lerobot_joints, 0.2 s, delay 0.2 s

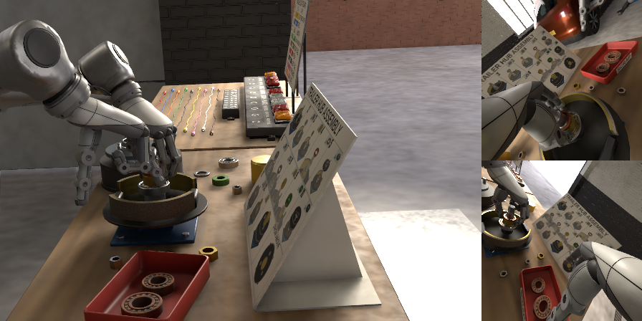R joints 88 88 -70 125 92 -58 31, 595 -277 193, 0 0 -100, 86 51 0, 73, tips 9 -10 133, 17 112 134, 7 47 80, -11 43 72. L joints 75 43 -57 123 59 -85 62, 594 5 117, 0 0 -100, -87 50 1, 32, tips 14 -25 134, 25 -74 136, 7 -74 135, -11 -47 60. Torso joints 545. Base. Camera 789 -1104 487, -2 95 -30, 100 1 -4
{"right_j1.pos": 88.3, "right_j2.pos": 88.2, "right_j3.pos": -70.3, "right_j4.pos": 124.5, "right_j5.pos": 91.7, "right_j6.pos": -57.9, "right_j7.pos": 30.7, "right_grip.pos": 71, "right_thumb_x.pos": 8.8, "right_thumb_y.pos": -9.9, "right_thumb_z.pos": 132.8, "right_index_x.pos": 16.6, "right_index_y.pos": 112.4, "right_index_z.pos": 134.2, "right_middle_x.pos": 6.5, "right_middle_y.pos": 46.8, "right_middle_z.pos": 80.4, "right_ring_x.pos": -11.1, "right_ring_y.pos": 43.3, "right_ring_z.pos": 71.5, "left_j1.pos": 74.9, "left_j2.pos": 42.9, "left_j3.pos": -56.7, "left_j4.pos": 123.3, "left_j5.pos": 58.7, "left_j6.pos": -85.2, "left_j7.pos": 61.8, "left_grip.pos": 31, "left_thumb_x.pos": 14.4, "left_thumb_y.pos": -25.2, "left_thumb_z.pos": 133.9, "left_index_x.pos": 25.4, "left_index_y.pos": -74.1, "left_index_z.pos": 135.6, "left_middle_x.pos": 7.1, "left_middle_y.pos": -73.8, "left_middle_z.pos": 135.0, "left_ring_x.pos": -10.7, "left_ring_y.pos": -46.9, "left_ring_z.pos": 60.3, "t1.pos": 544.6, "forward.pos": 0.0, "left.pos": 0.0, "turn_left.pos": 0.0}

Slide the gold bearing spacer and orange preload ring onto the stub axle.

{"right_j1.pos": 88.3, "right_j2.pos": 88.2, "right_j3.pos": -70.3, "right_j4.pos": 124.5, "right_j5.pos": 91.7, "right_j6.pos": -57.8, "right_j7.pos": 30.7, "right_grip.pos": 70, "right_thumb_x.pos": 8.4, "right_thumb_y.pos": -10.2, "right_thumb_z.pos": 133.5, "right_index_x.pos": 16.5, "right_index_y.pos": 112.4, "right_index_z.pos": 134.6, "right_middle_x.pos": 6.5, "right_middle_y.pos": 46.5, "right_middle_z.pos": 80.8, "right_ring_x.pos": -11.1, "right_ring_y.pos": 43.3, "right_ring_z.pos": 71.6, "left_j1.pos": 75.0, "left_j2.pos": 42.7, "left_j3.pos": -56.8, "left_j4.pos": 123.3, "left_j5.pos": 58.6, "left_j6.pos": -85.6, "left_j7.pos": 62.3, "left_grip.pos": 33, "left_thumb_x.pos": 14.4, "left_thumb_y.pos": -24.2, "left_thumb_z.pos": 133.9, "left_index_x.pos": 24.9, "left_index_y.pos": -75.2, "left_index_z.pos": 135.7, "left_middle_x.pos": 6.9, "left_middle_y.pos": -75.2, "left_middle_z.pos": 135.3, "left_ring_x.pos": -10.7, "left_ring_y.pos": -46.9, "left_ring_z.pos": 60.4, "t1.pos": 544.7, "forward.pos": 0.0, "left.pos": 0.0, "turn_left.pos": 0.0}
